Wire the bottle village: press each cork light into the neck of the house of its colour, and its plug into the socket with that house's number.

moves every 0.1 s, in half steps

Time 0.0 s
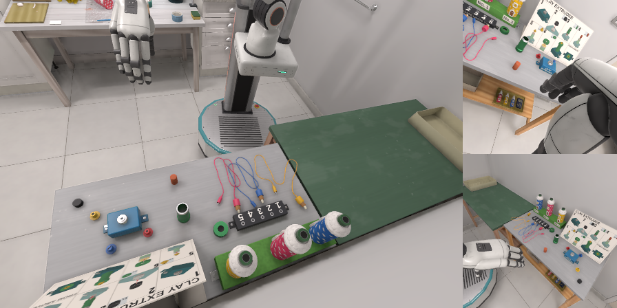C555 R442605411500600500509500400136t521485675i530648677m506649678r482650673l460647646e520508490

R503498500
Ri499500500m500498500
Ri497500500m500473498r500485502l500497502
Ri494500500m501437479r501441491l502469509
Ri493500499m502423446r502416458l509424494
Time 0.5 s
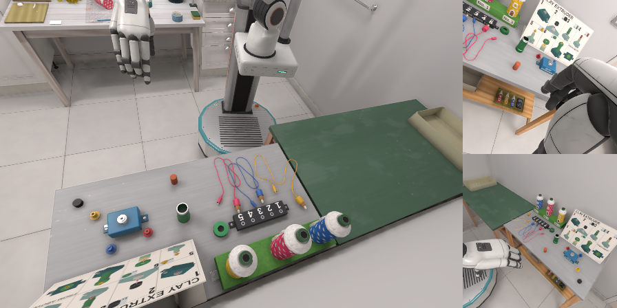C555 R442605410500600500509500400118t521485675i525648677m506600666r483608670l462626654e520508490

Rm503445439r503430424l510414454
Rm502477457r501468434l507445436
Rr501494465l501486451
Rm500498491r501500492l500501478
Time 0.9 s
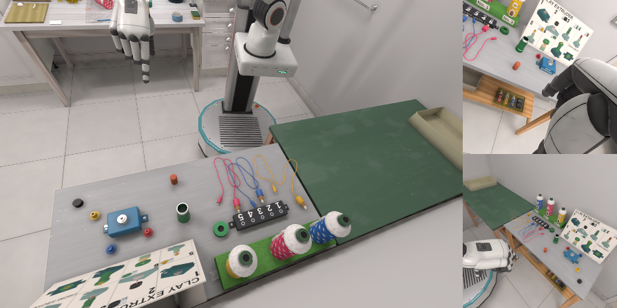C555 R442605411500600500509500400097t521484675i522643678m509562612r485557596l469555591e520508490

Rm500500493r501500497l501501492
Rl501501496 B502497502
Rl501501498 B506490506
R500500500 B512480511
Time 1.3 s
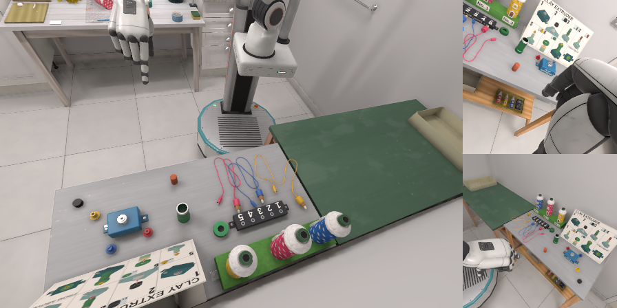C555 R441605408500600500510500400097t521484675i522643678m509562605r486557593l470556585e518508488

B518469517
B524460522
B528454526
B531450528
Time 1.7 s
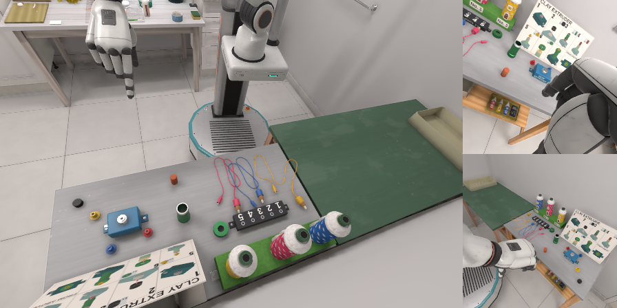C555 R433605388500600500517500401097t521484675i522643678m509562605r486557593l470556585e506508475

B533446531
B534445532
B534446531
B533448530
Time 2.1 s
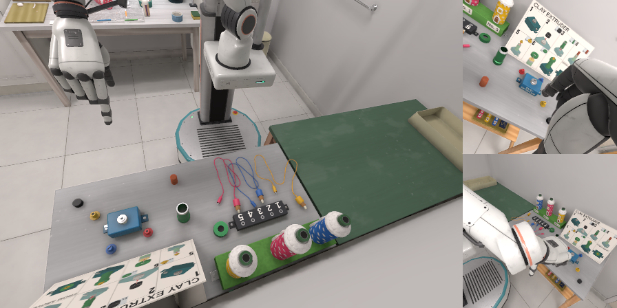C555 R423605359500600500526500403097t521484675i522643678m509562605r486557593l470556585e488508454

B529452527
B525458525
B520466520
B515475514
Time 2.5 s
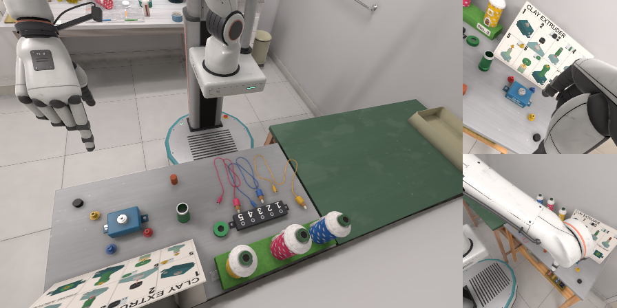C555 R419605339500600501533501405097t521484675i522643678m509562605r486557593l470556585e476508436

B510484509
hold
hold
hold
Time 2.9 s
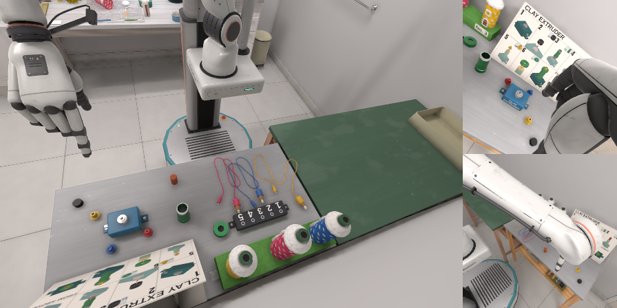C555 R419605336500600501534501406097t521484675i522643678m509562605r486557593l470556585e474508432

hold
hold
hold
hold
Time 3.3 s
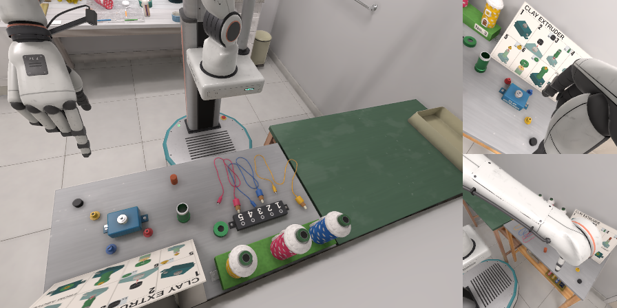C555 R419605336500600500534500406097t521484675i522643678m509562605r486557593l470556585e474508432

R519494499498516497500t500503501i499499500
R539490497496530491500t500508501i500493500
R557486494496534491500t500511501i500491500
R565486491496530491500t500512500i500492499
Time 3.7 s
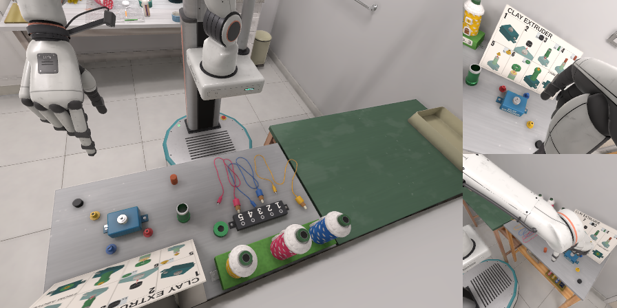C555 R428604334506600498514497401082t522494677i522634679m509562605r486557593l470556585e480505436

R569486491495526493500t500512500i500491499
R567486492495526493500t500513500i500489500
R569484491497524492500t500513500i500488500
R568484489497522492500t500512500i500488500
